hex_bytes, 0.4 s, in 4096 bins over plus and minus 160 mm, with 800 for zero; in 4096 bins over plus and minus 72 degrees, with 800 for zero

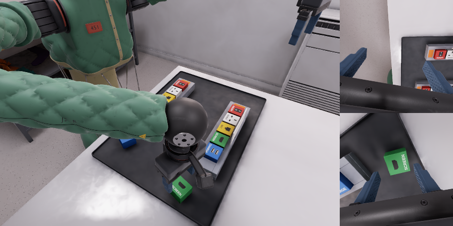R 22 473 252, 0 100 1, -76 1 -65, 66. L 414 270 631, 0 100 0, -72 0 -69, 110. Camera 538, 0 70 72, 100 1 0

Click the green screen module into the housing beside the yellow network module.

84983683F7FF8007D06787FB7FE7FD800800800000
